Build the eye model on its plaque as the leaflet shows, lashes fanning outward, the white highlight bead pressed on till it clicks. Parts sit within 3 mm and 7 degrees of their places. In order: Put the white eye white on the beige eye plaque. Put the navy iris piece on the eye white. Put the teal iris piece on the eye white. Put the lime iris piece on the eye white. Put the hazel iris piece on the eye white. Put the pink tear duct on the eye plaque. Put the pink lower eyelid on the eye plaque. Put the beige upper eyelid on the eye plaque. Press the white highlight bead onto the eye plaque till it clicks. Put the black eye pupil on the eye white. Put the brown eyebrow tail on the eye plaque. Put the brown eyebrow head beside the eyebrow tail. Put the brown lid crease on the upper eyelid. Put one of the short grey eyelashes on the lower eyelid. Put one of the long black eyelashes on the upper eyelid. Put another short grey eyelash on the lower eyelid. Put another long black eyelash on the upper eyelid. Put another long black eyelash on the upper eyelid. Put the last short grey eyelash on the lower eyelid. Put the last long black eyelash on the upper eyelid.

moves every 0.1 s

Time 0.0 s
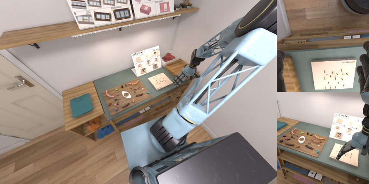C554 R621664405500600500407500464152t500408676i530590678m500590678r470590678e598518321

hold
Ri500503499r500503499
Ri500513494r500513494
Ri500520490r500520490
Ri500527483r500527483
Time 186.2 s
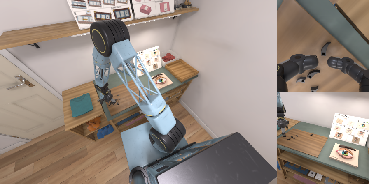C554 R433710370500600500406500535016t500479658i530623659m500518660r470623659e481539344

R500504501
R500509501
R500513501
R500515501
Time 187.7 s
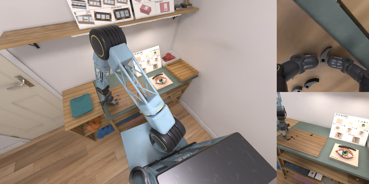C554 R433718370500600500406500535014t500480658i530622659m500518660r470622659e477545347

Rm500495500
Rt500504500m500495500
R501499500t500504500m500495500
R501498500t500499500m500498499
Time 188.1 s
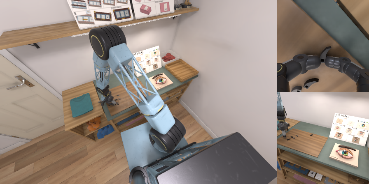C554 R433718370500600500406500535006t500484658i530622659m500513661r470622660e477545347

R500497500t500501498i500501499m500496497r500501499
R500494500i500498502m500496497r500498502
R500485501t500503498i500496503m500494497r500496503
R502476502500501500500t500504498i500495504r500495504
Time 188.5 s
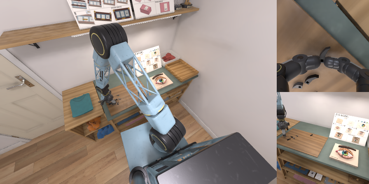C554 R433714370500600500406500535005t500484658i530617664m500512660r470618663e478542346

R508471505500504500500t500505498i500494504m500493497r500494505
R514471509500508500500i500496503r500492506
R527479516500513500500i500497502r500492505
R537488523500518500500i500499500m500492496
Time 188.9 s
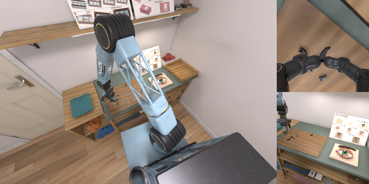C554 R441704375500600500412500547005t500484658i530608670m500512660r470609669e486534343

R546496530500523500500r500495503
R552498534500526499500i500501499r500492504
R555500535500527499500
R555500535500528500500t500505497r500493503
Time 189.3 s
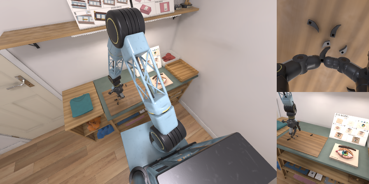C554 R461703388500600500434500575005t500484658i530603673m500512660r470601673e496532347

R555501535500528500500r500493503
R555500535500527500500
R555500535500527499500
R555500535500527499500e528502516
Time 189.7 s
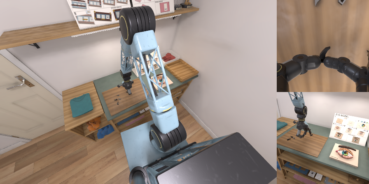C554 R483703402500600500468500595005t500484658i530603674m500512660r470595676e506532353

R555500535500528500500e528503516
R555500535500528500500e526504515
R554500535500527500500
R554500535501527499500
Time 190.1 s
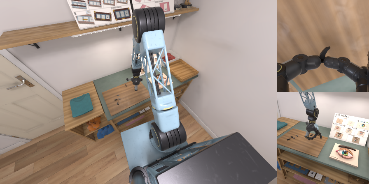C554 R505703417500600500506500600005t500484658i530603674m500512660r470595676e518534360

R555500535501527499500
R555500534500527500500
R555500535500527500500
R555500536501528500500
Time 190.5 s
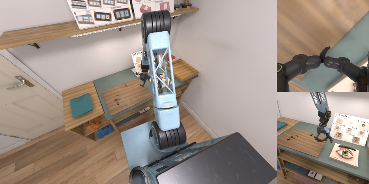C554 R527703431500600500543501590005t500484658i530603674m500512660r470595676e526537366

R555500535501528499500
R554500535501527499500
R555500535500527500500
R555500535500527500500
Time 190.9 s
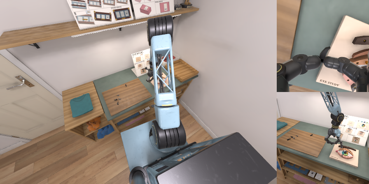C554 R549703445500600499574500567005t500484658i530603674m500512660r470595676e533544373

R555500535500527500500
R554500535501527499500
R551500533501526499500
R548500530501524499500
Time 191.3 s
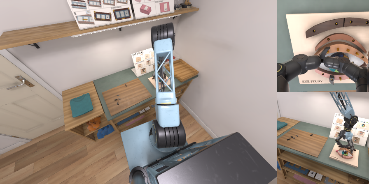C554 R571703458500600499594500535005t500484658i530603674m500512660r470595676e540553380

R539502525501520500500
R530503519501515500500
R517506511501509500500
R508507505
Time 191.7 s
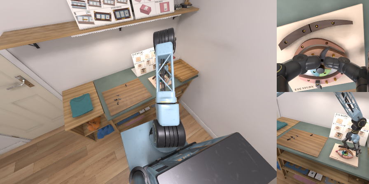C554 R581705465500600500599500517005t500484658i530603674m500512660r470595676e544561385

R503505501
hold
hold
hold
R499500500500501500500
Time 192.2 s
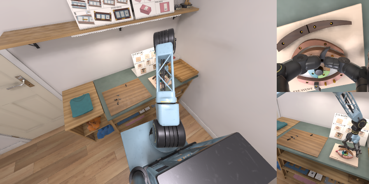C554 R582706465500600500599500517005t500484658i530603674m500512660r470595676e545562385

hold
R500501500500500501500
hold
R500502500501500502500
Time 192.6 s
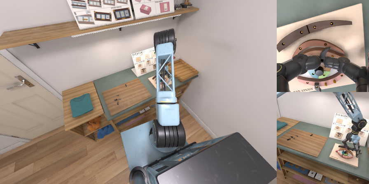C554 R582706465499600500599501517005t500484658i530603674m500512660r470595676e546562385

R499503500
R499504499
R500505500
R500505500
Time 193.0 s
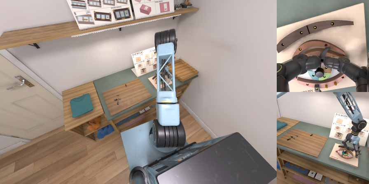C554 R581708465498600501599502516005t500484658i530603674m500512660r470595676e547562386

R500505500
R500504500
hold
hold
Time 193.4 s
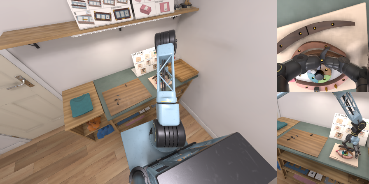C554 R581709465498600501599502516005t500484658i530603674m500512660r470595676e547563386

R500500500
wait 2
Rt500503498i500503498m500496498
Rt500500499i500501500m500499500
Rt500499500m500501500
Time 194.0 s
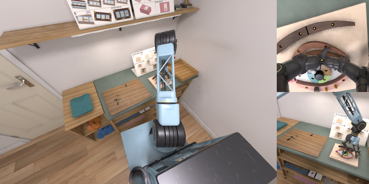C554 R581709465498600501599502516005t500484658i530602674m500512660r470595676e547563386

hold
Rt500498500m500502500
Rt500496500i500510494m500505500r500513493
Ri500513491m500506500r500520489
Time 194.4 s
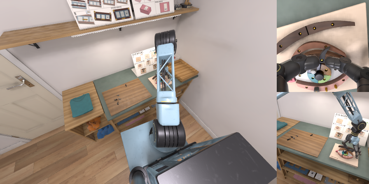C554 R581709465498600501599502516011t500481658i530608670m500515660r470602673e547563386

Ri500512492m500504500
Ri500511491m500503500r500513491
Rr500508494
R500498500
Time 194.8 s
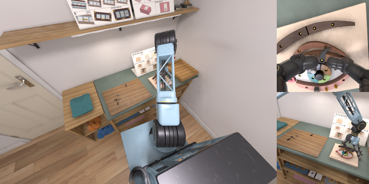C554 R581709465498600501599502516015t500480658i530616664m500518660r470619662e547563386

R499495499i500505496
R495492497500499500500r500502498
R489490493500498500500r500503497
R479492488500496500500i500505496r500504497
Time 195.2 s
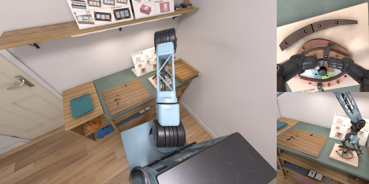C554 R579706463498600501598502518016t500479658i530621660m500518660r470622659e546561385

R468496480499493500500
R457499474499491500500i500503497
R449500469500490499500i500503497
R445499467500490499500
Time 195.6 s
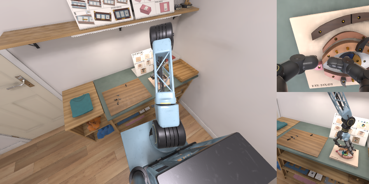C554 R561706453498600501595501530016t500479658i530621660m500519660r470624657e538553380

R444499466500489500500i500504496r500500499
R445500466499489500500
R445500465499490500500r500502498
R443499466499490500500i500503497r500503497
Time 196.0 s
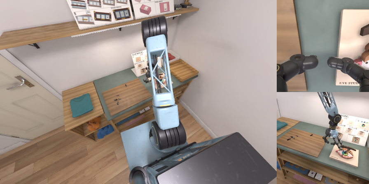C554 R539706439499600501590501544016t500479658i530621660m500519660r470621660e527545372

R444499466499489500500r500503497
R445500466499489500500r500505496
R444500465500489500500i500503497r500503497
R444500465500489500500
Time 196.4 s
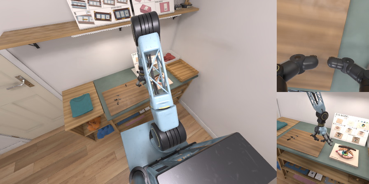C554 R516706425499600501582501557016t500479658i530620661m500519660r470621660e515539365

R445500466500490500500r500504496
R445500466499490500500i500503497
R444500466499489500500r500505496
R444500466499489500500i500503497r500505496
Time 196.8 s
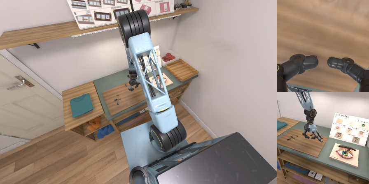C554 R494706411499600500573501569016t500479658i530619662m500519660r470623659e503536356

R444500466500489500500i500503497
R445499466500490500500i500506494r500501499
R445499466500489500500r500501499
R447500467500490500500
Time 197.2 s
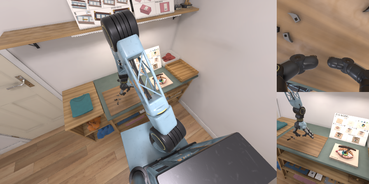C554 R472705398500600500562500579016t500479658i530618662m500518660r470623658e491535347

R450501469500490500500
R458503473500492500500
R468507480500494500500
R480510488499496500500
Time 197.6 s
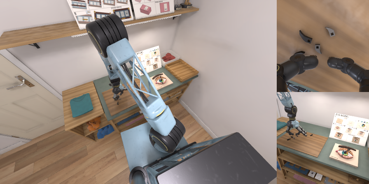C554 R456707388500600500553499585016t500479658i530619662m500519660r470623658e480536339

R490510494
R497507498
hold
R500501501
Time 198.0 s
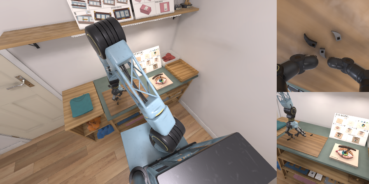C554 R454710387500600499552500585016t500479658i530619662m500519660r470623658e478538340

hold
hold
R500501500
R500504499
R500509499
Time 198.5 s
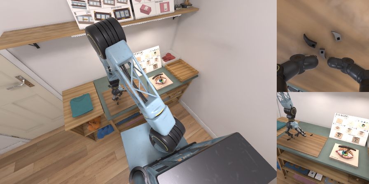C554 R454711387500600500552500585016t500479658i530619662m500519660r470623658e478539341

R500513499
R500515499
R500515499
R500511500
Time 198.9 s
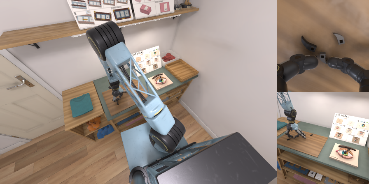C554 R454716387500600499552500585016t500479658i530619662m500519660r470623658e476542343

R500506500
hold
R500501499
hold
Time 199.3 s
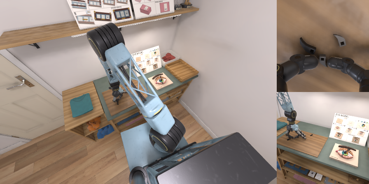C554 R454718387500600500552500585016t500479658i530619662m500519660r470623658e476544344

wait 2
Rt500503500m500497500
R501499501t500505500m500495500
hold
Rt500504500m500495500
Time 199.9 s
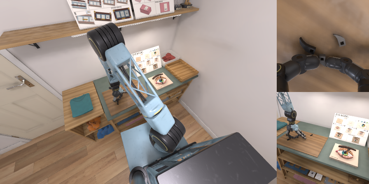C554 R454718387500600500552500585008t500483658i530619662m500515660r470623658e476543345

Rt500504500m500495500
R500499500t500499500m500500501
R500497500t500500499i500505496m500497498r500500499
R500494500t500501498i500502498m500495497r500498502
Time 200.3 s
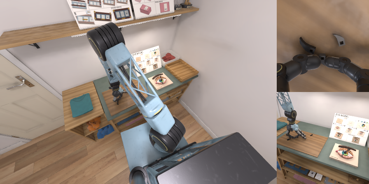C554 R454717387500600500552500585006t500484658i530619662m500513660r470623659e476543344

R501485500t500503498i500499501m500494497r500496504
R502476501t500504498i500496503r500495504
R508470504t500505498i500495504m500494497r500494505
R516471507500501500500i500494504m500493497r500493505
